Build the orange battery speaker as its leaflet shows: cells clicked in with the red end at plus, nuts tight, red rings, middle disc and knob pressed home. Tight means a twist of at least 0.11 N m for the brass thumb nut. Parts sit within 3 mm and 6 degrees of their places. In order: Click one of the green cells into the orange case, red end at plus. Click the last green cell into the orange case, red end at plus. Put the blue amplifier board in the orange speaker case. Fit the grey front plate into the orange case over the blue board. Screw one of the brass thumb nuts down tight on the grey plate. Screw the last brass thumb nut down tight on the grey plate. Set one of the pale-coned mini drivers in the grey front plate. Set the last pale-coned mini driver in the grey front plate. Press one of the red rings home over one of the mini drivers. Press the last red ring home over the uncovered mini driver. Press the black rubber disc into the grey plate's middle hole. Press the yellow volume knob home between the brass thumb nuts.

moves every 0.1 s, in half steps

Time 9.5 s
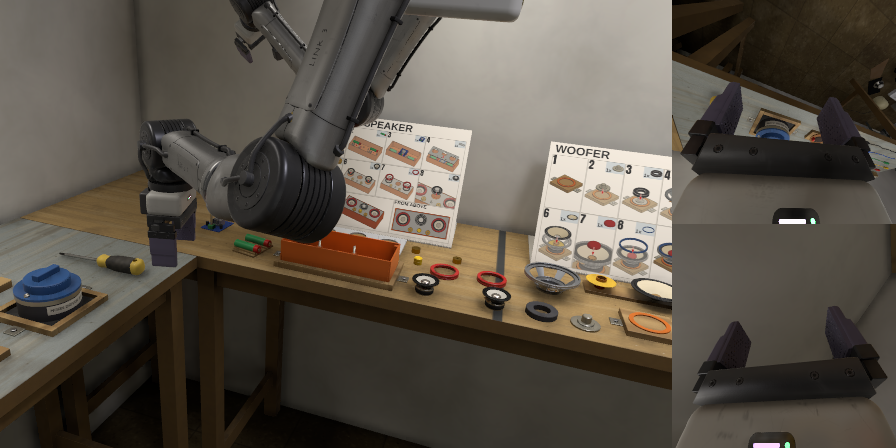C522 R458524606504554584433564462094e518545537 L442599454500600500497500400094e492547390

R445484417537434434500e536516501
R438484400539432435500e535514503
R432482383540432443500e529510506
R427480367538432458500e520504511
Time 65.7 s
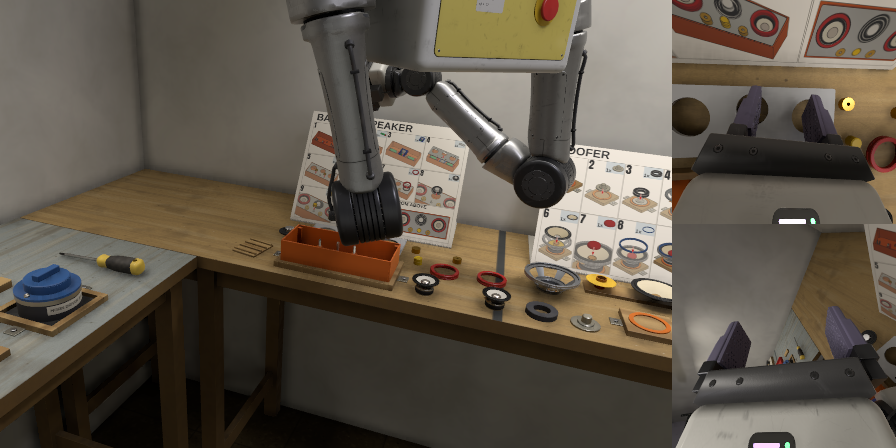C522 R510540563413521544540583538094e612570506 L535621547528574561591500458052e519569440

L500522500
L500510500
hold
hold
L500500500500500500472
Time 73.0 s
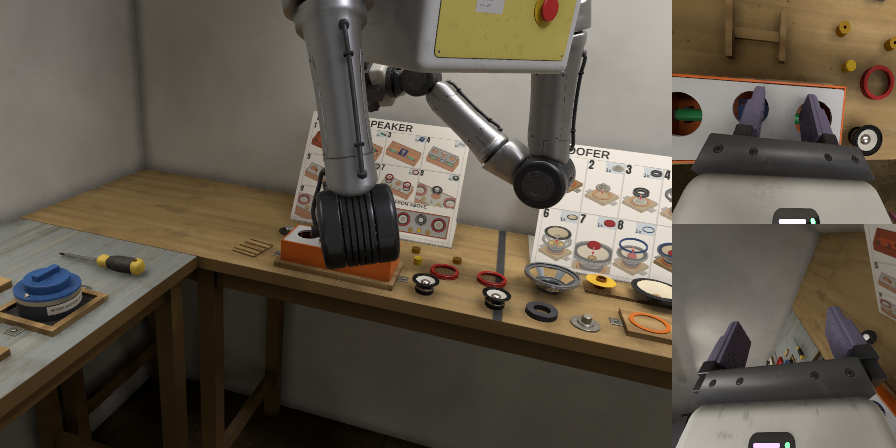C522 R510540563413521544540583538094e612571506 L525614516526574561592500461044e514563408

hold
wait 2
L502478504499502502500
L503462508495508503500
L510470525482520509500
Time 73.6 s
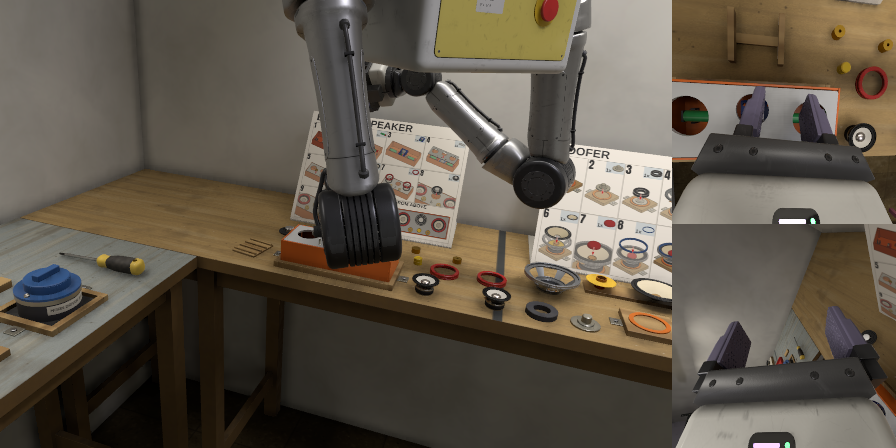C522 R510540563413521544540583538094e612571506 L526610517527576559591500458044e514563409

L518490544471534515500e480532588
L522506558465544523500e471536620
L522516561463550529500e474530638
L522520561464552533500e477518644
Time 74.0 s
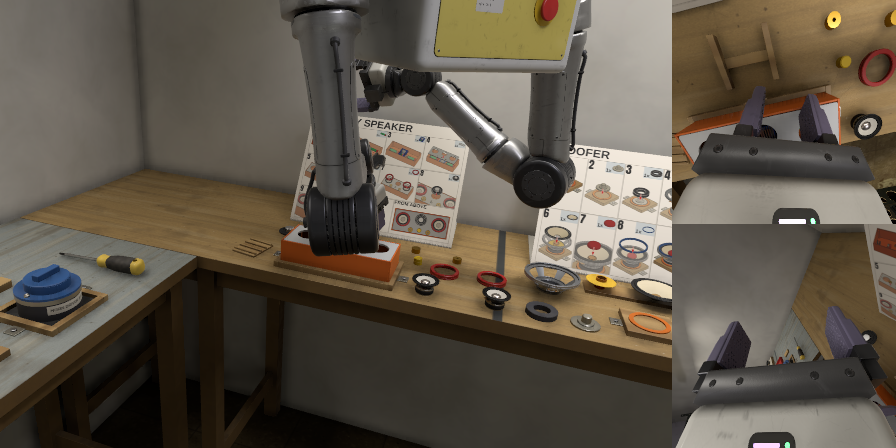C522 R510540563413521545540583538094e612570506 L530610528527591531574500433044e510570432

L521522562467550535500e481506642
L515526560473548538500
L511530554477544536500
L510534538485530527500e487486586
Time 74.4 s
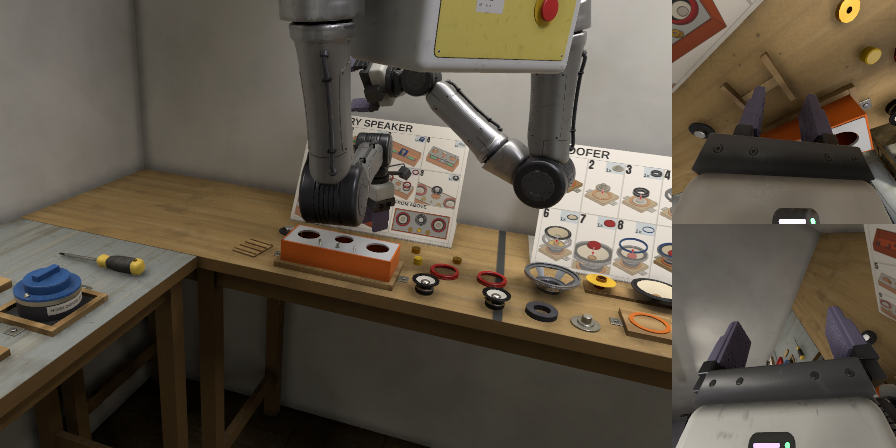C522 R510540563413521545540583538094e612571506 L533616541507600503545500411044e507570461

L507536522493518515500e477490554
L501526508e482494527
L499510502500502500500
L501502498
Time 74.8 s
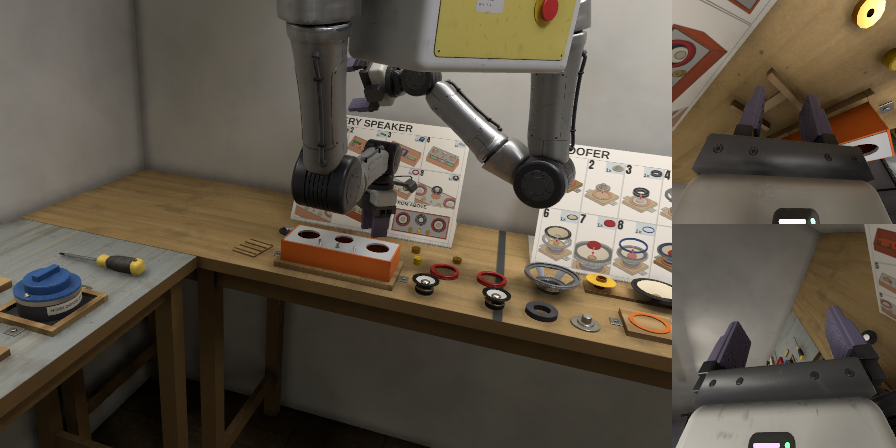C522 R510540563413521544540583538094e612570506 L534621544500600500538500407044e504568468

hold
hold
hold
Le492500503
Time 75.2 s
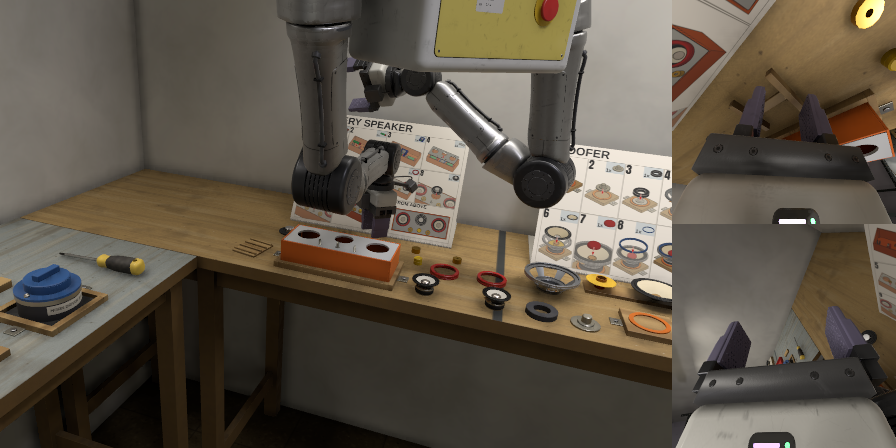C522 R510540563413521544540583538094e612570506 L534621544500600500538500407044e504568468

Le477498512
Le466498518
hold
hold
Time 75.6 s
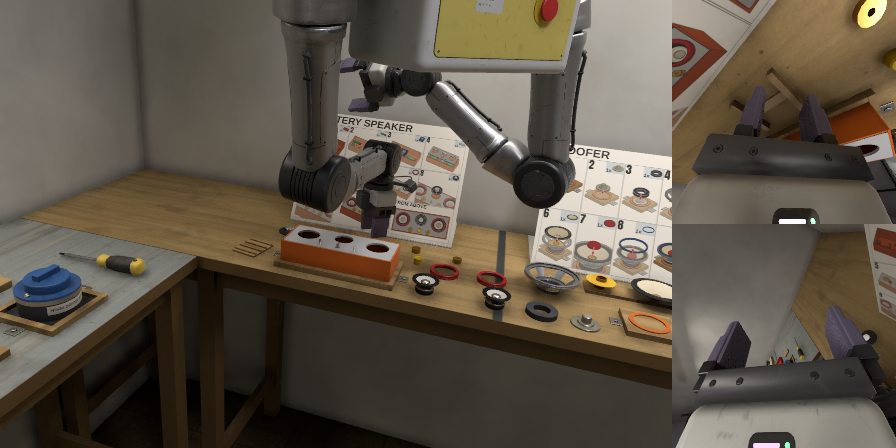C522 R510540563413521544540583538094e612570506 L534621544500600500538500407044e499568470

hold
hold
hold
hold
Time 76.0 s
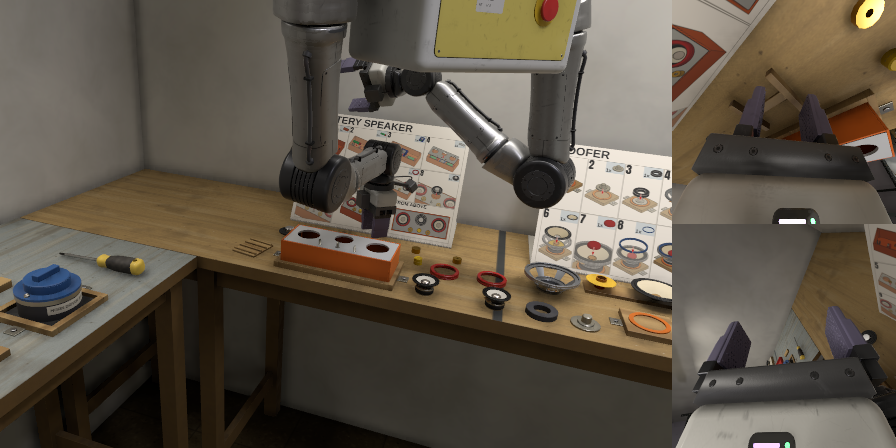C522 R510540563413521544540583538094e612570506 L534621544500600500538500407044e499568470

B496496500
B487488500
B476479500
B466471500
